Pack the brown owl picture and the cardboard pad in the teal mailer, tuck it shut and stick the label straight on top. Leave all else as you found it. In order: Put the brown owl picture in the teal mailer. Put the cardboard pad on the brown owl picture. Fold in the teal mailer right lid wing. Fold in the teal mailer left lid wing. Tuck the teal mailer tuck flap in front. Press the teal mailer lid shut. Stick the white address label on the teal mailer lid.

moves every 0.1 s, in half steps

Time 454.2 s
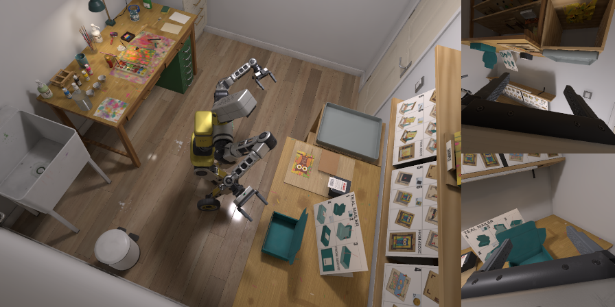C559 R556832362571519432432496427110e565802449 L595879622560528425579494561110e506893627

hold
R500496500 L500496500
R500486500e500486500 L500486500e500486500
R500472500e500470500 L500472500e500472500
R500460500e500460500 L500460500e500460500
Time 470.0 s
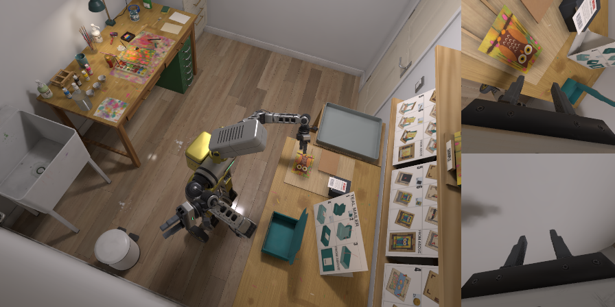C559 R454756316424486436498403524047e537821340 L639881482511584446505446416055e567857529

R519476505497520533497 L503524518521524476500
R524474508495518533500 L505524517519524477500
R528474508495518533500 L503524518517524477500
R530474509494518535500 L503522518517524477500
R534472509494516535500 L503522516519524477500
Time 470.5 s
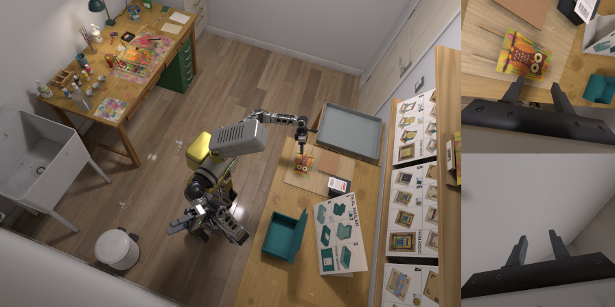C559 R461749318423458451533409526044e530837335 L640887487519589458475463411055e563857530

R536472510493516533500 L505520515519524477500
R543474513493516533500 L505520515517526479500
R545474515492516536500 L504518514517526479500
R549476514492514536500 L506518513517526477500
R551478516491514534500 L504516514517526477500
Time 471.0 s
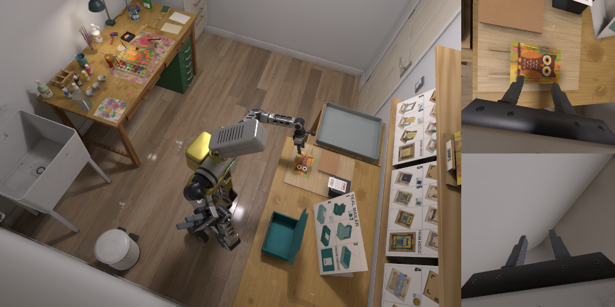C559 R473742322435432465563427525044e520849332 L641892490529590466448485416055e559858532

R556478519491514534500 L504516514517526479500
R560480521490514536500 L504514514517526479500
R562484520490512536500e451528486 L504514512517526477500
R564486520489512534500 L504512510517526477500
R567490524487512534500 L504512510517526477500
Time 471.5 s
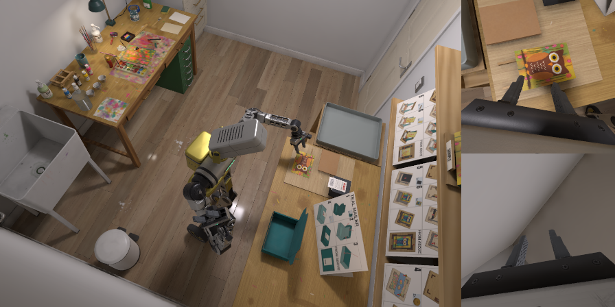C559 R490738327457412479586453522044e509857328 L642896494540587472428511431055e554858533

R571494523487514534500 L504512512517526477500
R573498525487514534500 L504510510515526477500
R575502526487512534500 L502510510515524477500
R577506528485512535500 L501510508517524477500
R575510528485512535500 L501510508517526477500
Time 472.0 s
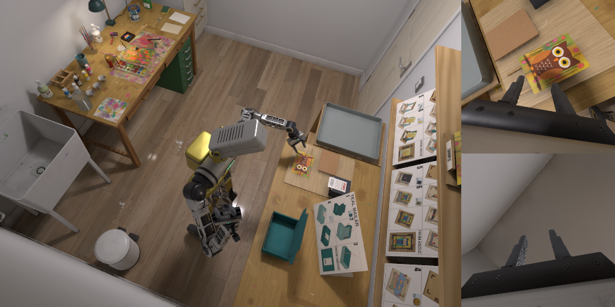C559 R510738334486401495598486514044e498861326 L643898496552582474419536454055e547859534

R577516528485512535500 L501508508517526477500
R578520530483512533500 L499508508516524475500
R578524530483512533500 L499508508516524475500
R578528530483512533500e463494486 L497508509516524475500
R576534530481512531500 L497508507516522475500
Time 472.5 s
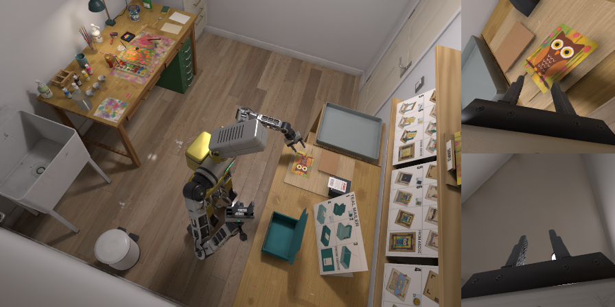C559 R531745343517402510598518503044e489861323 L643901498563573472422560480055e540859535

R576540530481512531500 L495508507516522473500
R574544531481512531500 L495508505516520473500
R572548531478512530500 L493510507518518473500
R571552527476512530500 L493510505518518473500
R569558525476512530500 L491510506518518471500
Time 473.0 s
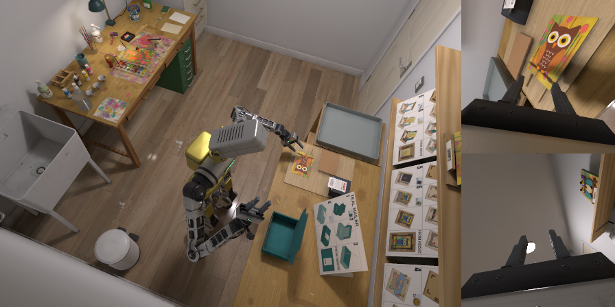C559 R551758350545414525589543486044e480858319 L641903500575559471439579504055e532858536

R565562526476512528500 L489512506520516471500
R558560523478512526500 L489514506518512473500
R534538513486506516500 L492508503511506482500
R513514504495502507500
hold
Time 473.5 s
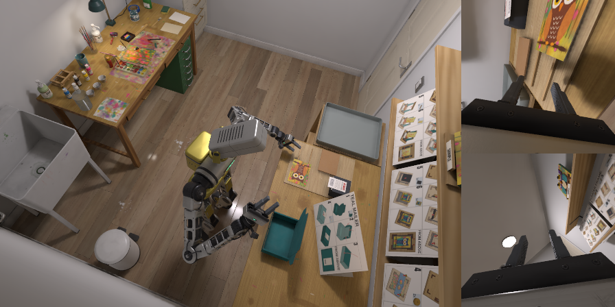C559 R561768354559426532580554474044e476854316 L639905501582550471453587517055e527858536

hold
R522530509487504510500 L514500461501500508497
R545562517477510522500 L524500425504500514496
R553576514474512524500 L530500410506500515500
R551580512472512525500 L528502412505500515497
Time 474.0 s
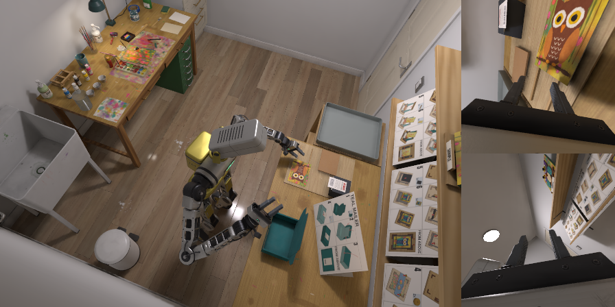C559 R570780357571441538570559460044e472849314 L644905486577558472446582520048e533869528

R546580511472512525500 L528500412505500515500
R544584507471512523500 L528500410506500513500e564542445
R539586502469510523500 L528502412506500513500e565536441
R536588496469510521500 L525506419504500514497
R531588491469510519500 L521514432502500512500
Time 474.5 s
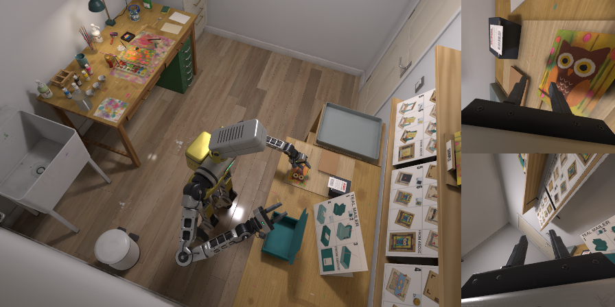C559 R580804358585468542552557437044e468839310 L652906463569568475436573523045e550879513

R530592487467510520500 L519524444501500508500
R527592481466508518500 L516534459503500504500
R527594477466508518500 L508540472
R524596470464506516500 L484530486
R520596462463502512500 L459514496498500500500
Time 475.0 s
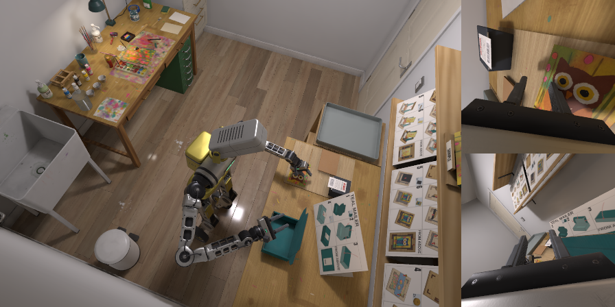C559 R588829351591495542540540417044e468829308 L652913455568570476434572524044e555882505

R519596454463498510500e517446491 L436512508
R516598447465492510500e527450494 L428508518
R512592437467488509500e532456497 L419506527e422496529
R505590432467484511500 L416506530
R498582425467480511500 L414508532
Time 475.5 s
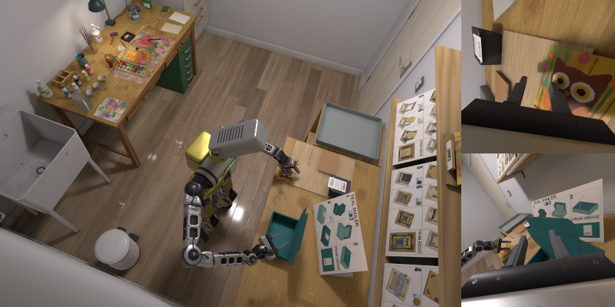C559 R590853335586517549547516413044e476818307 L632914460567570476434572523045e537881512

R494578422469476511500 L420506531
R488576423472476513500 L447492521
R481576422474476514500 L476476514
R475576421474478516500 L479468534499500494500
R474570427474480516500 L463474563496500486500e425452538
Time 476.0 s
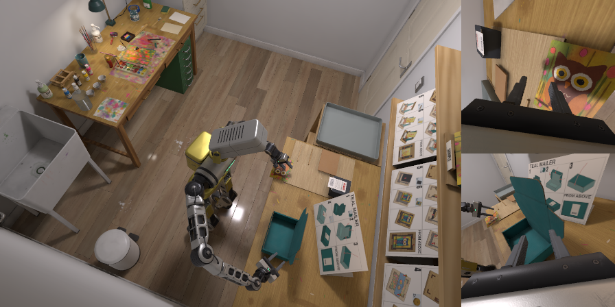C559 R586874313569541559564502423044e488817308 L620910468569568476436573523045e523875519

R481542456483488511500 L451480573493500483500
R494514485494496503500 L446486569493500481500
R500502498 L438496557495500483500
L432504543495500483500
L432518529495500485500
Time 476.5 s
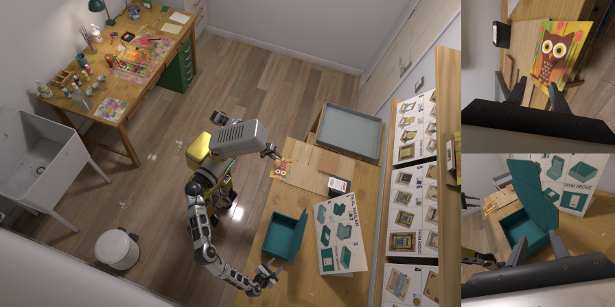C559 R584877310566545560567500426044e492819309 L604908484579555472448584519045e499857525

L436536518496500486500
L455554509496500488500
L472560504496500490500
L488540502497500494500
L496516501
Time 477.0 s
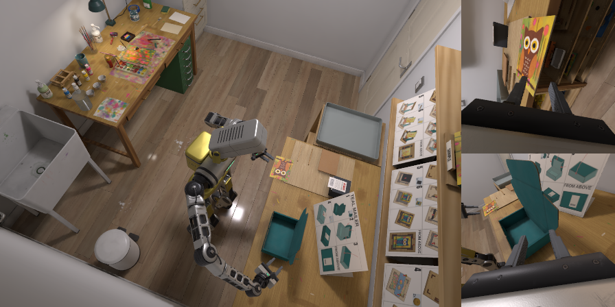C559 R584877310566545560567500426044e492819309 L595920486583547470456588516045e491856520

hold
L502500500500500500500
hold
L504500499
L517508495500502498500
L533514489499502496500
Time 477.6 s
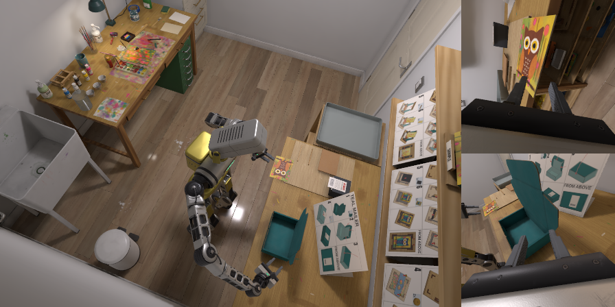C559 R584877310566545560567500426044e492819309 L597921485583546470457589516045e493857520

L538512486497502496500
L538508486497502496500
L537502488499502496500
L535496488499500496486
L523476492497500492500
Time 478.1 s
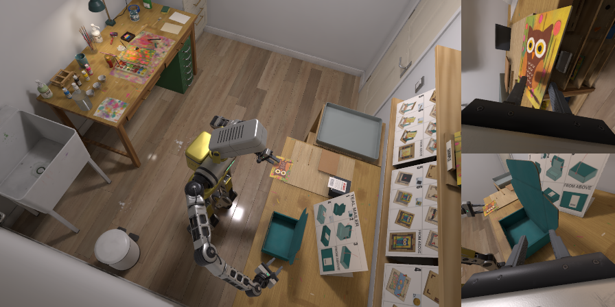C559 R584877310566545560567500426044e492819309 L607922481585543468460590515043e500865520

L510458496496500488472
L502458500496500488500
L502470498496500490485
L502478498497500494500
L504486497498500498500
